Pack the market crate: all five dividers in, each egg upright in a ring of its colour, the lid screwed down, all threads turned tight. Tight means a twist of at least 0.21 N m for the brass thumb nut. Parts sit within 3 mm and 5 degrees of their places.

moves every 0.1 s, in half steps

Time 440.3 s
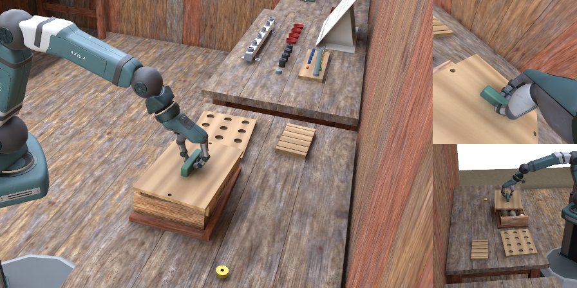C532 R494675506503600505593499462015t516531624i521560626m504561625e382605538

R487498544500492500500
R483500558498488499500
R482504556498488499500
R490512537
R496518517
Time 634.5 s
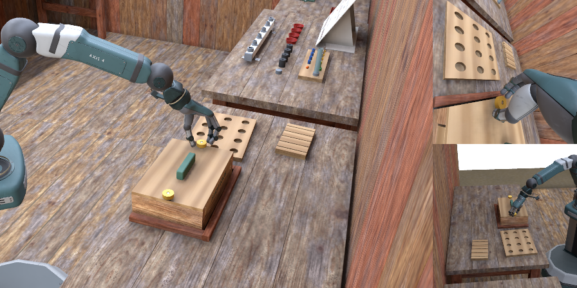C532 R499687549512596475591500542037t515521624i521573625m504573625e384611539

hold
Rt500504500i500495500m500496500
Rt500504500i500495500m500496500
Ri500495500m500496500
Rt500503500i500497500m500496500
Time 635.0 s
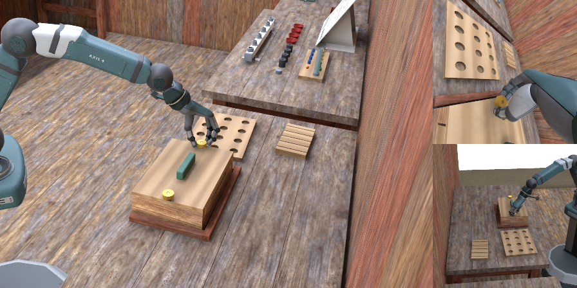C532 R499687549512596475591500542026t515526624i521566626m504567625e384611539

Rt500499500i500500499m500496500
R500500500m500496500
Rt501505499i500494499m500499500
Rt501513497i500490498m500498499
Rt501516496i499488497m500497498
R500500500502502501500i499490497m500496498
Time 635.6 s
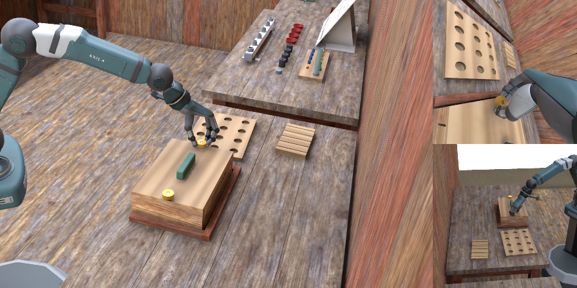C532 R499687549512596475591500542022t515528624i521564625m504565625e384611539

R501500498505506503500i499489497m500495498
R502498497509512504500
R502498497514518504500t502515496
R503498495518524505500t502516496i499489497
R502498494520528506500t503519495i499488496m501494498
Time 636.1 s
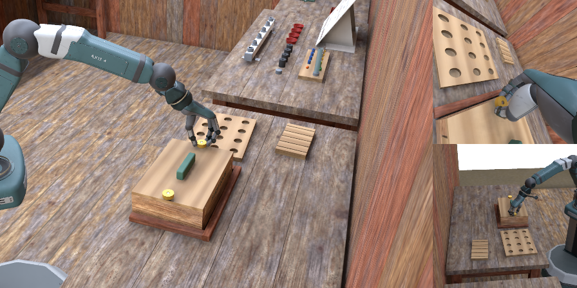C532 R499687549505599485596500527021t513527624i521563625m504565625e385612539

R502498494521530504500t504520494i499487496
R503498492521530504500t506520494
R501498491522532503500
R501500491523532501500t507520494
R500500493523532501500
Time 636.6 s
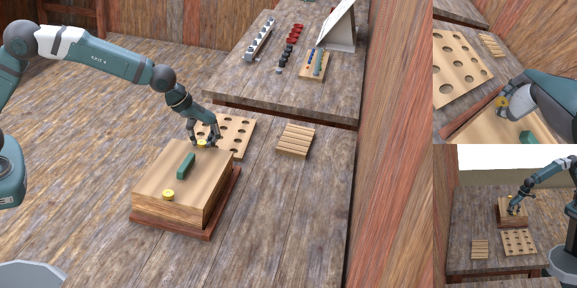C532 R499687549501600504600499499021t511528624i522562625m505565625e385612538

R498498492522532500500
R499500490521530497500t510520494m500493498
R498500492521530497500
R498498492519526496500
R497500493518522495500t512520494i498486495
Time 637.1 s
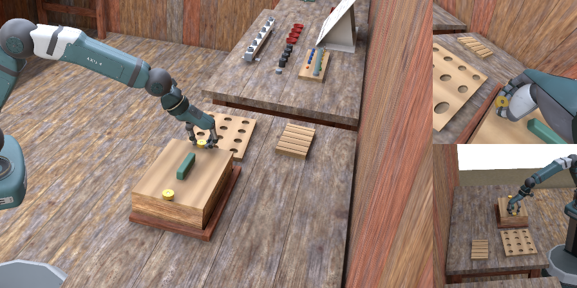C532 R499687548506597522597500474020t510528624i522563626m505564625e383611537

R499500494512516496500
R499500494508510498500
hold
Rt513520494m500495498
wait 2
Rt514520494i499485494
hold
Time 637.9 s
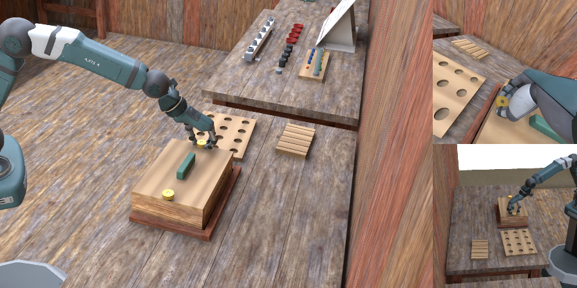C532 R499687548509596526595500469020t511528624i521563626m504564625e382610537

R501498496
R501498496t515520494
R501498496501502498500
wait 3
Rt508513497i499491497m500497499
Rt501502500i500498500m500499500
Rt500498500i500502500m500502500
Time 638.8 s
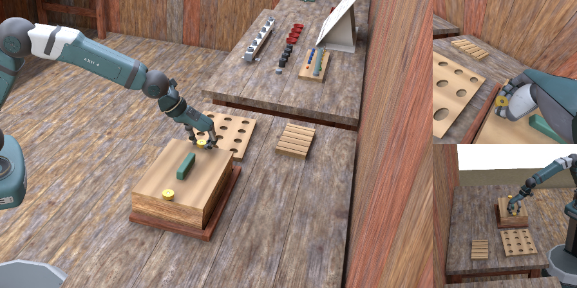C532 R499687548510596526595499468022t512527624i522564626m504564625e382610537

Rt501496500i500504500m500504500
Rt502493500i500509500m500508500
Rt502492500i500510500m500508501
Rt502495500i499506500
Rt501499500m500503500
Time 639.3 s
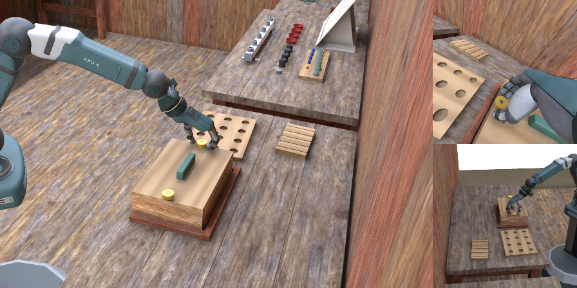C532 R499687547510596527595499468040t514519624i522574626m504573625e382610537

hold
hold
R500500500502502501500
R498500499506506499500
R498500499507508497500
hold
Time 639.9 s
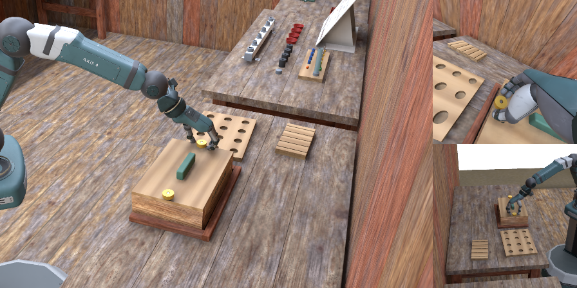C532 R499687547512595529593500464040t515519624i521574626m504574625e381610537

hold
hold
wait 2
R502502501
hold
R499500502
